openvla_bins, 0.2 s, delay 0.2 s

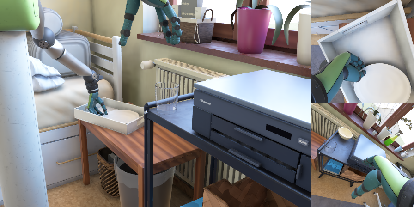R -17 -145 677, -1 94 34, 91 -13 40, 96, tips 15 -12 123, 21 106 124, 4 106 125, -13 107 122, -28 104 102. L -276 56 1656, 69 72 2, 65 -61 -45, 1, tips 16 -44 122, 21 -61 125, 4 -60 124, -12 -58 121, -28 -60 109. Camera 1130, 1 -94 -34

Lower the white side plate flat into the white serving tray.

128 128 128 128 128 128 255 128 128 128 128 128 128 128 128 128 128 128 128 128 128 128 127 128 128 129 128 129 65 128 131 129 128 128 128 128 125 129 128 126 128 128 128 128
